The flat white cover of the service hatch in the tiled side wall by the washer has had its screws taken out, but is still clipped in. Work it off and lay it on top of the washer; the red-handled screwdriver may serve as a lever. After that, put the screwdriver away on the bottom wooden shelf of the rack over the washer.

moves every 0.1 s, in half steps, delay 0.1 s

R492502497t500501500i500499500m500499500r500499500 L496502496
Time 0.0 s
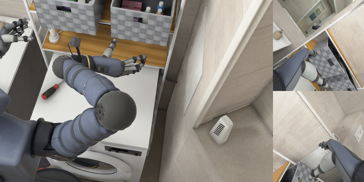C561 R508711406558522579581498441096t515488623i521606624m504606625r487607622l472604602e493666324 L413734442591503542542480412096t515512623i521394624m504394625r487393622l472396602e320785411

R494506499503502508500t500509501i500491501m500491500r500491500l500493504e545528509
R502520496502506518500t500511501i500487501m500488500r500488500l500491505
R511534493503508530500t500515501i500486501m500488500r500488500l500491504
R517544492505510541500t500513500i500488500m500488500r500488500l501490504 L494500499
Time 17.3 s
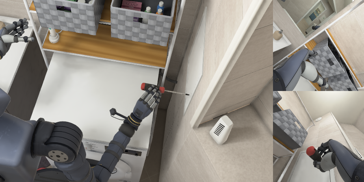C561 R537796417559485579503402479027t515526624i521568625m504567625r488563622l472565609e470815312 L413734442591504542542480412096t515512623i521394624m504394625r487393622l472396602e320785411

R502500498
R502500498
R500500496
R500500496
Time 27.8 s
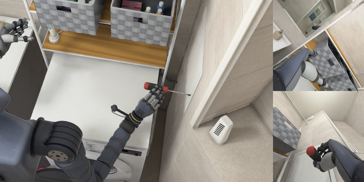C561 R539793416561478576511407464027t515527624i521568626m504567625r488563622l472565609e468817316 L412734442590504542542480412096t515512623i521394624m504394625r487393622l472396602e320785411

R469500511498496498500
R471500527494494497500
R488500553486490496500
R504500575481484494500
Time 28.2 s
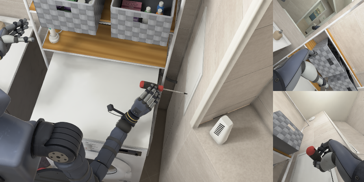C561 R534794420558480579511406468027t515527624i521568626m504567625r488563622l472565609e468817318 L413733441591503542542480412096t515512623i521394624m504394625r487393622l472396602e320785411

R514500588477482493500
R518498593477482493500
R518498591477482493500
R519498585479482494500
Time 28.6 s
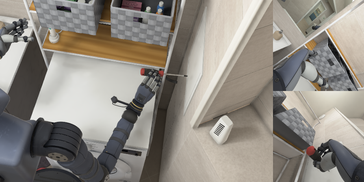C561 R537794441547491588509402485027t515527624i521568626m504567625r488563622l472565609e482814328 L413734442590504542542480412096t515512623i521394624m504394625r487393622l472396602e320785411

R516498572484488496500
R514498558492494497500
R509500545
R504498535498498500500
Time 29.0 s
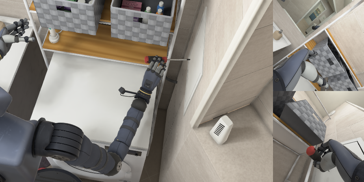C561 R542795457540498592507400495027t515527624i521568626m504567625r488563622l472565609e489810340 L413734442590504542542480412096t515512623i521394624m504394625r487393622l472396602e320785411

R498498518
hold
hold
hold
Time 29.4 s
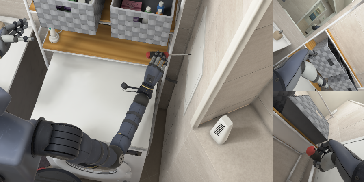C561 R543795461539499592507400496027t515527624i521568626m504567625r488563622l472565609e490809342 L412734442590503542542480412096t515512623i521394624m504394625r487393622l472396602e320785411

R505498494
R515500496
R517500496
R515498494
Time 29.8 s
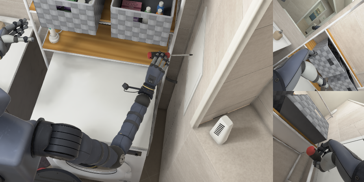C561 R546795460539499592507400496027t515527624i521568626m504567625r488563622l472565609e492808343 L413734442591504542542480412096t515512623i521394624m504394625r487393622l472396602e320785411

R513498493
R515498494t499522493
R517498494
R517500494
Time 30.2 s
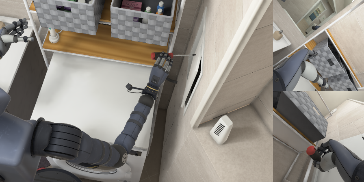C561 R550794460539499592507400496026t516527624i521569626m504567625r488563622l472565609e495806343 L412734442591503542542480412096t515512623i521394624m504394625r487393622l472396602e320785411

R511502495
hold
hold
R488496497
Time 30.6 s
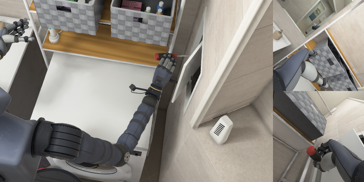C561 R553795460539499592507400496027t515527624i521568626m504567625r488563622l472565609e496806343 L414734442591504542542480412096t515512623i521394624m504394625r487393622l472396602e320785411

hold
hold
R458496493
R430498492
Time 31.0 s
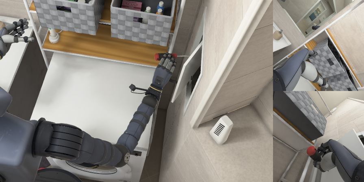C561 R552794459539499592507400496027t515527624i521568626m504567625r488563622l472565609e494807342 L413734442591503542542480412096t515512623i521394624m504394625r487393622l472396602e319785411

R407504488498500500500
R399506483492498501500
R426518476473490503500
R459530471457484503500
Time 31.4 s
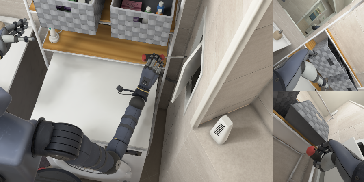C561 R534796457538505592508400502027t515527624i521568626m504567625r488563622l472565609e484813332 L413734442591504542542480412096t515512623i521394624m504394625r487393622l472396602e320785411

R475536471451482503500
R477538475449484502500
R474538483447486504500
R467538490447488504500
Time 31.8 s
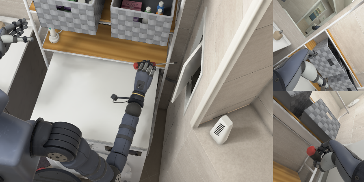C561 R528805451527540588507408539027t515527624i521568626m504567625r488563622l472565609e490809319 L413733441591503542542480412096t515512623i521394624m504394625r487393622l472396602e320785411

R458540499448490500500
R449544506446494498500e526492539
R442548516446498498500e507504563
R437552525446500496500
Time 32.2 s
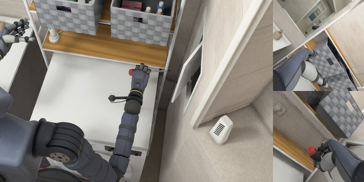C561 R521816450523572566506432573027t515527624i521568626m504567625r488563622l472565609e487811323 L413734442591504542542480412096t515512623i521394624m504394625r487393622l472396602e319785411

R432560535447506492500
R429568542447512488500
R422574552451518486500
R419578557457520485500e446492625
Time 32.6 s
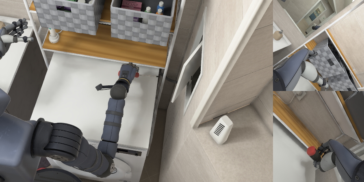C561 R508830458531590531509465593027t515527624i521568626m504567625r488563622l472565609e474815344 L412734442590503542542480412096t515512623i521394624m504394625r487393622l472396602e320785411

R426578552468518484500e482478603
R445576538479514486500e515472580
R473568521489508493500e528474555
R495556508e522480537
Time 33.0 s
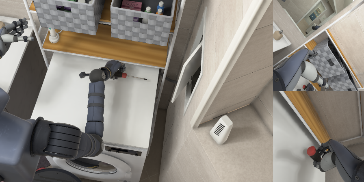C561 R494847468543590506518484597027t515527624i521568626m504568625r488563622l472565609e471812358 L412734442590503542542479412096t515512623i521394624m504394625r487393622l472396602e321785411

R502540500
R498524496
R494510497t501521494i500486496
hold
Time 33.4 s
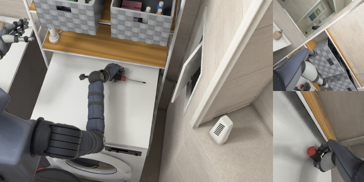C561 R495855468543590506519485597027t514527624i521568626m504568625r488563622l472565609e471812358 L413734442591504542542480412096t515512623i521394624m504394625r487393622l472396602e321785411

hold
hold
hold
hold
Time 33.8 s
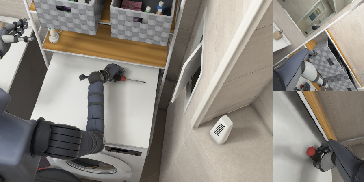C561 R495855468543590506519485597027t514526624i522568625m504567625r488563622l472565609e471812359 L412734442590503542542480412096t515512623i521394624m504394625r487393622l472396602e320785411

R500500496
R502500496t502522493i499487496m500492496
hold
hold
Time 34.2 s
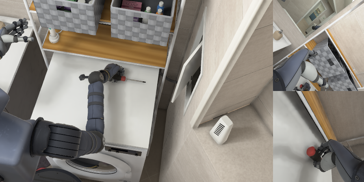C561 R495855468543590506519485597027t514526624i522568625m504567625r488563622l472565609e471812359 L413734442591503542542480412096t515512623i521394624m504394625r487393622l472396602e321785411

R496500498500500498500
hold
Rt501511498i499494499m500496499
Rt499500500i500499500m500499500
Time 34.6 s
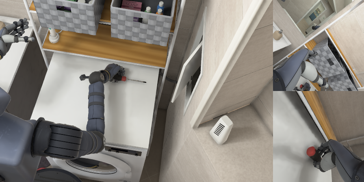C561 R495855468543590506519485597027t515526624i522568625m504567625r488563622l472565609e471812359 L413734442591504542542480412096t515512623i521394624m504394625r487393622l472396602e320785411

Rt500499500i500501500m500502500r500502500l500502500
Rt500498500i500503500m500503500r500503500l500503500
Rt500497500i500504500m500504500r500505500l500505500
Rt500492499i500508500m500508500r500512500l500512500
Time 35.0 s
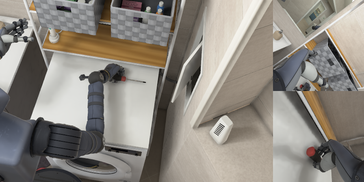C561 R495855468543590506519485597032t515523625i521570625m504570625r488565622l472567609e471812359 L413734442591503542542480412096t515512623i521394624m504394625r487393622l472396602e321785411

Rt500492500i500508500m500507500r500512500l500513500
Ri500505500m500506500r500509500
hold
hold
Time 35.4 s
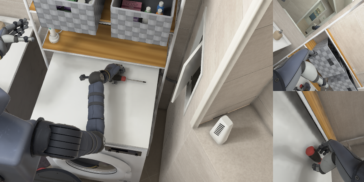C561 R495855468543590506519485597048t514515625i521578625m504578625r488578622l472580609e471812359 L413734442591504542542480412096t515512623i521394624m504394625r487393622l472396602e321785411

hold
hold
hold
hold
R496486496
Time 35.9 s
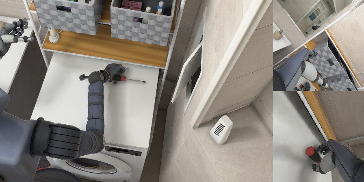C561 R495855468543590506519485597049t514515625i521578625m504578625r488578622l472581609e471812359 L413734442591503542542480412096t515512623i521394624m504394625r487393622l472396602e321785411

R495462491
R496440481502498502500
R500426466506498505500
R513432459513496513500
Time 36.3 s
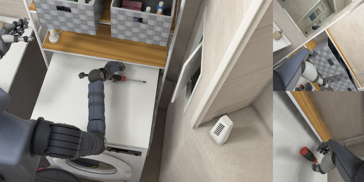C561 R495843465541591508518483597049t514515625i521578625m504578625r488578622l472581609e474813355 L413734442591503542542480412096t515512623i521394624m504394625r487393622l472396602e321785411

R532452463523490527500
R548468467530488534500
R552472466534490536500
R551472461536494536500
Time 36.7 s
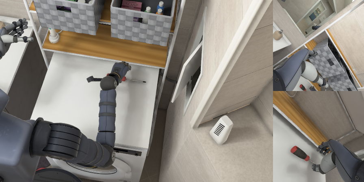C561 R504834458518594530517467593049t514515625i521578625m504578625r488578622l472581609e485812340 L413734442591503542542480412096t515512623i521394624m504394625r487393622l472396602e321785411

R549472457538496534500
R544470453541498533500
R538470450541500531500
R530472449541504529500
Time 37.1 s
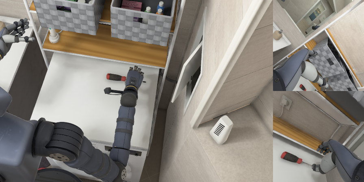C561 R516827449495582557527446580049t514515625i521578625m504578625r488578622l472581609e495807321 L413734442591504542542480412096t515512623i521394624m504394625r487393622l472396602e320785411

R526474449543508529500
R524476448543512529500
R526478447541516527500
R524480448540518525500
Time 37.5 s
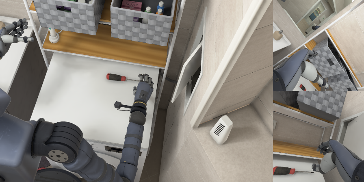C561 R524820438488558581546431556049t514515625i521578625m504578625r488578622l472581609e500799306 L413734442591503542542480412096t515512623i521394624m504394625r487393622l472396602e320785411

R522482450540520525500
R521482452540522525500
R519480456540522525500
R515478457540524523500
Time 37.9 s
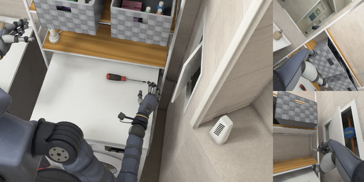C561 R532815428495530595566430525049t514515625i521578625m504578625r488578622l472581609e497799299 L413734442591504542542480412096t515512623i521394624m504394625r487393622l472396602e320785411

R514478461540526523500
R516480466538524524500
R518480468538524524500
R521480470538526524500
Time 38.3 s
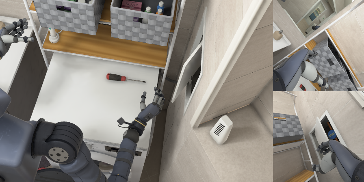C561 R537809420511501599580440492049t514515625i521578625m504578625r488578622l472581609e486806300 L412734442591503542542480412096t515512623i521394624m504394625r487393622l472396602e320785411

R523478472538526524500
R525476477538526522500
R528474481538526524500
R532472485538524524500
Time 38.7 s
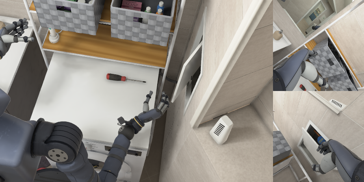C561 R545803415532478592584463461049t514515625i521578625m504578625r488578622l472581609e475813307 L413734442590504542542480412096t515512623i521394624m504394625r487393622l472396602e320785411

R535468490538524524500
R535470494534522522500
R534470498530520519500
R530476499523516515500
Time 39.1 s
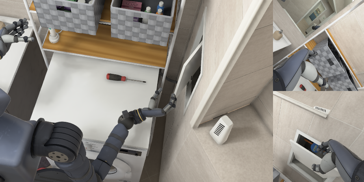C561 R554795413552462577580490441049t514515625i521578625m504578625r488578622l472581609e468817321 L413734442590504542542480412096t515512623i521394624m504394625r487393622l472396602e320785411

R522482500517510510500
R512490499511506507500
hold
R498498498
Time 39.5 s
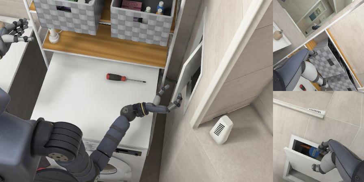C561 R559793414558459570577500436049t514515625i521578625m504578625r488578622l472581609e467818327 L413734442590504542542480412096t515512623i521394624m504394625r487393622l472396602e320785411

hold
hold
hold
hold
R492500501
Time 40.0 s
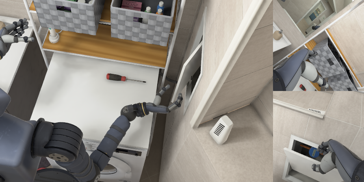C561 R559792413558459570577500436049t514515625i521578625m504578625r488578622l472581609e467818327 L413734442591503542542480412096t515512623i521394624m504394625r487393622l472396602e320785411

hold
hold
hold
R510500517500498500500t501506500i500495500m500496500r500495500l500496500
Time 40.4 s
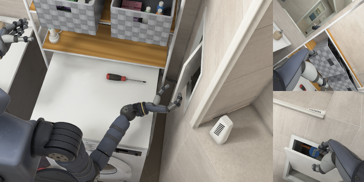C561 R558792414558459570577500436049t514515625i521578625m504578625r488578622l472581609e467818328 L413734442590504542542480412096t515512623i521394624m504394625r487393622l472396602e320785411

R524502539500496500500
R531500548500494500500m500496501l500496500
R531500546500492500500t500506499i499498500m500499500
R528500539500494500500t500501500m500499500
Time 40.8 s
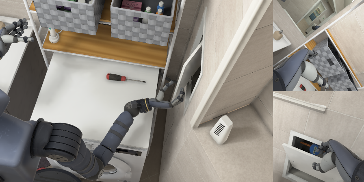C561 R564793422556459572579500439039t515520625i521573625m504574625r488574622l472577609e474816336 L413734442590504542542480412096t515512623i521394624m504394625r487393622l472396602e320785411

R523500533500496500500m500499500
R515498526500494500500t500498500
R510496521
R503496510
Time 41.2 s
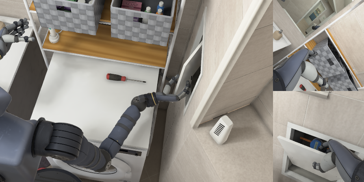C561 R570793430553459574581500442037t515521625i521572625m504573625r488574622l472576609e479814341 L413734442591504542542480412096t515512623i521394624m504394625r487393622l472396602e320785411

hold
R494500499
hold
Rt500504500i500496500m500495500r500495500l500496500
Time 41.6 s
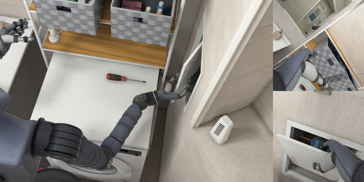C561 R571793431553459574581500442037t515521624i521572625m504573625r488574622l472576609e479814342 L413734442590503542542480412096t515512623i521394624m504394625r487393622l472396602e320785411

Rt500505500i500495500r500494500
Ri501495500m500495500r500494500l500496500
Rt500504500i501495500m500495500r500494500l500495500
Rt500504500i500495500m500495500r500494500l500495500
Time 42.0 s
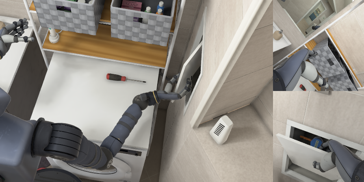C561 R571793431553459574581500442028t515525624i521567625m504568625r488567622l472572609e479814342 L413734442591504542542480412096t515512623i521394624m504394625r487393622l472396602e320785411

Rt500504500i500495500m500495500r500494500l500495500
Rt500504500i500495500m500494500r500494500l500494500
Rt500504500i500495500m500495500r500494500l500494500
Rt500504500i500494500m500494500r500494500l500494500
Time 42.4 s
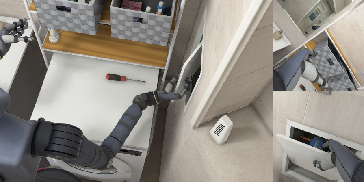C561 R571793431553459574581500442016t515530624i521561626m504561626r488560622l472565609e479814342 L413734442591504542542480412096t515512623i521394624m504394625r487393622l472396602e320785411

Rt500504500i500494500m500494500r500494500l501494500
Rt500505500i500494500m500494500r500494499l501494500
Rt499500500i500494500m500494500r500499499l500494500
Rt500510497i499495498m500498498r500497499l500494500
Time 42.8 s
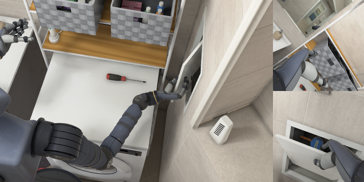C561 R571793431553459574581500442008t515532625i521555626m504555626r487554622l473557610e479814342 L413734442591504542542480412096t515512623i521394624m504394625r487393622l472396602e320785411

Rt503529488i499487494m500494496r501496498
Rt506544476i498480489m501491494r501494498
Rt507545473i498477487m501489493r501493497l501496499
R494498499500498500500t506545473i497475486m501487493
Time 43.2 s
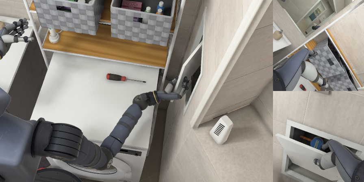C561 R571793431553459574581500442004t516535624i522553626m504554625r488554622l472553610e479814342 L413734442591504542542480412096t515512623i521394624m504394625r487393622l472396602e320785411

hold
Rl501496498
hold
hold
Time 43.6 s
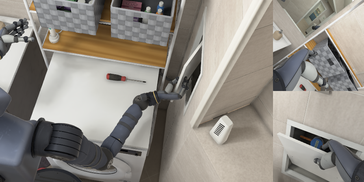C561 R571793431553459575582499442004t516535624i521553625m504553625r487553622l472552609e479814342 L413734442591504542542480412096t515512623i521394624m504394625r487393622l472396602e320785411

hold
hold
hold
hold
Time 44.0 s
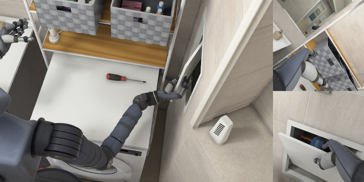C561 R571793431552459575582499442004t516535624i521554625m504553625r487552621l472551609e479814342 L413734442590504542542480412096t515512623i521394624m504394625r487393622l472396602e320785411

hold
hold
hold
R494498497m501488494r501494497l502498500
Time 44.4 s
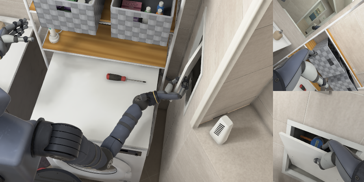C561 R571793431552459575582500442003t516535624i521554625m504553625r487552621l472551609e479814342 L413734442590504542542480412096t515512623i521394624m504394625r487393622l472396602e320785411

R487498489
R480498478
R475496471e514496498
R470496466e513496493
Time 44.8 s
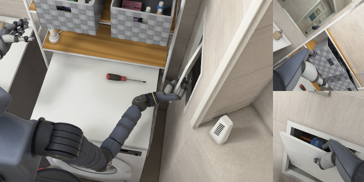C561 R569793428553459575582500442003t516535624i521554626m504553625r487552621l473551610e477815337 L413734442591504542542480412096t515512623i521394624m504394625r487393622l472396602e320785411

R464496458
R459496449
R458496447
R458498447
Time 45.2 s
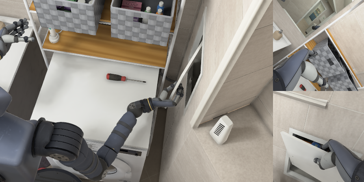C561 R562793419553460575582500442003t517536624i521554626m504553625r487552621l473550609e471817327 L413734442591503542542480412096t515512623i521394624m504394625r487393622l472396602e320785411

R458498447t504543474i497473485r501495498l501498499
R458498445e510494463
R458498445e523490454
R456498447e519488460
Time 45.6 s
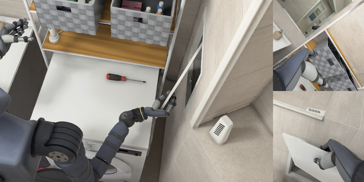C561 R554793407553461575582500442003t517536624i521554626m504553625r488551621l473549609e466816313 L413734442591504542542480412096t515512623i521394624m504394625r487393622l472396602e320785411

R451496450e520486464
R445498456e518488468
R440498465t504544474l499500500e513490477
R439498473e520490484
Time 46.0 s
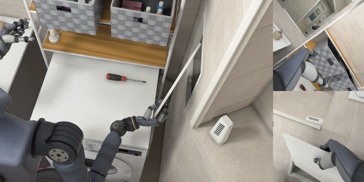C561 R544793396553461575582500442003t517535624i521554626m504553625r488551621l473549609e464813300 L413734442591504542542480412096t515512623i521394624m504394625r487393622l472396602e320785411

R446498480e521494492
R457500485e514500504
R475500491
hold
